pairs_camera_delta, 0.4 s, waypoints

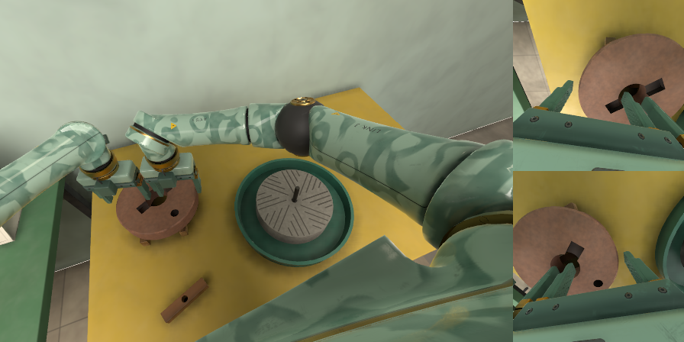R -204 49 627, 0 59 81, 99 -9 7, 89. L -339 67 621, 0 59 81, 99 -9 7, 89. Base. Head -27 54. Camera 1406, 0 -59 -81

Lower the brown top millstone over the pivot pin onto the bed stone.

R: position x=+0 y=+25 z=+32 rotation rx=+0.1 ry=-0.1 rz=+0.0 | L: position x=+2 y=+20 z=+28 rotation rx=+0.2 ry=+0.0 rz=+0.0 | base forward=+0 left=+0 turn_left=+0.0
